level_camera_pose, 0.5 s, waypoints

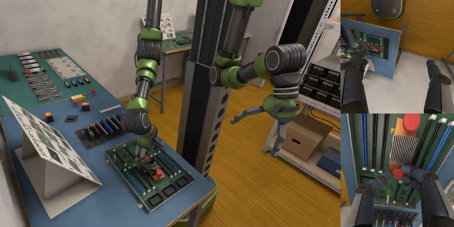R -53 645 612, -2 100 0, -54 -1 -84, 15, tips 0 -17 145, 12 16 146, -12 15 146. L 287 398 487, -31 95 5, 66 25 -71, 126, tips 0 75 145, 12 -74 147, -12 -74 147. Base. Camera 702, 4 57 82, 100 -7 0
R487661403498600500446499416015t500500500i500500500m500500500 L572599372469595505566525429126t500500500i500500500m500500500 B500500500

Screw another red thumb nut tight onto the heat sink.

R487661402499600500404499529000t500515494i500489496m500489496
